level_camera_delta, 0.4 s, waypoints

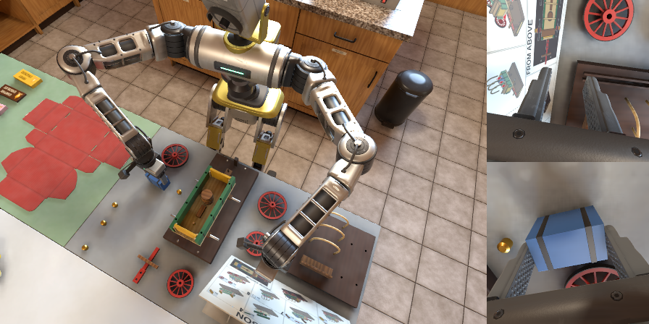R -305 912 430, 0 100 0, -85 0 53, 73. L 93 809 113, 0 100 1, 52 -1 85, 36. Base. Camera 953, 2 88 48, 100 -2 0

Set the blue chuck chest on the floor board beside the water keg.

R498481498500503500490 L500500500 B500500500
